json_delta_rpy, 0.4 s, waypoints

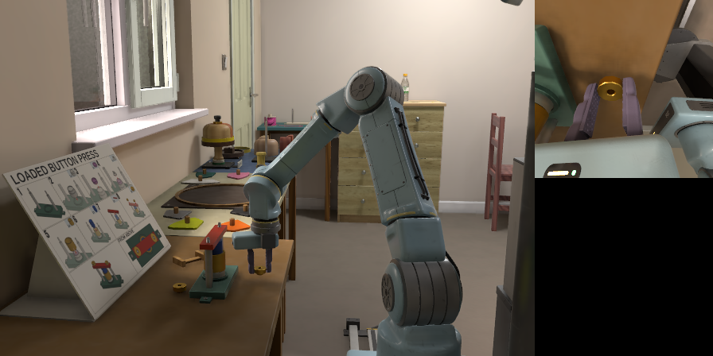R 371 -298 34, 0 -1 -100, -95 -30 0, 29. Camera 216 930 491, 12 -97 -19, -99 -12 -1

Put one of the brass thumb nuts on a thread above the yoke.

{"arm": {"position": {"x": 17.5, "y": -5.1, "z": 72.7}, "rotation": {"roll": 0.4, "pitch": 0.1, "yaw": 3.9}, "grip": 0.30}}
